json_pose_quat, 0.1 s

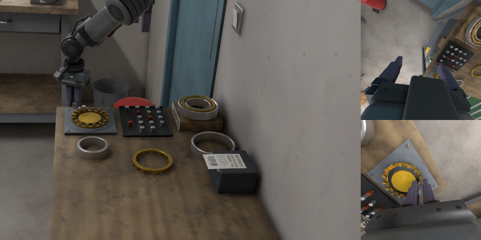R 167 -207 919, 0 0 -100, -79 61 0, 15. L 462 -30 1123, 0 0 -100, 0 -100 0, 94. Base. Camera -242 -1711 1726, 42 77 -48, 90 -43 10
{"right": {"position": [0.167, -0.207, 0.919], "rotation": [0.001, -0.440, 0.898, -0.001], "gripper": 0.015}, "left": {"position": [0.462, -0.030, 1.123], "rotation": [0.000, -1.000, 0.000, 0.000], "gripper": 0.094}, "base": [0.000, 0.000, 0.000]}

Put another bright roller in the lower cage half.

{"right": {"position": [0.167, -0.207, 0.915], "rotation": [0.001, -0.442, 0.897, 0.001], "gripper": 0.013}}
